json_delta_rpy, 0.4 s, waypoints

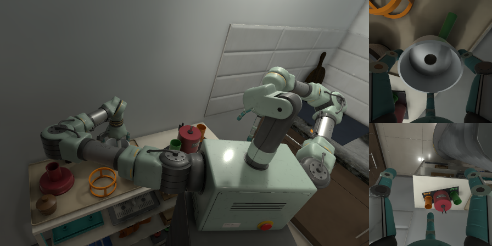R 339 -159 1147, 0 0 -100, 0 100 0, 142, tips 0 -82 147, 71 41 147, -71 41 147. L 419 433 905, 0 0 -100, 19 98 0, 115, tips 0 66 147, 57 -33 147, -56 -32 147. Base. Camera -342 305 1672, 78 -18 -60, -10 -98 17

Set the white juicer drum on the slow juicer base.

{"right": {"position": {"x": 0.5, "y": -0.6, "z": -0.3}}, "left": {"position": {"x": 54.6, "y": -152.3, "z": 83.3}, "rotation": {"roll": 0.0, "pitch": 0.1, "yaw": 7.0}, "grip": 0.71, "thumb": {"thumb_x": 0.0, "thumb_y": -15.6, "thumb_z": 0.8}, "index": {"index_x": -21.5, "index_y": 11.8, "index_z": 0.5}, "middle": {"middle_x": 22.5, "middle_y": 12.5, "middle_z": -0.1}}, "base": {"forward": -0.1, "left": 0.0, "turn_left": 0.0}}
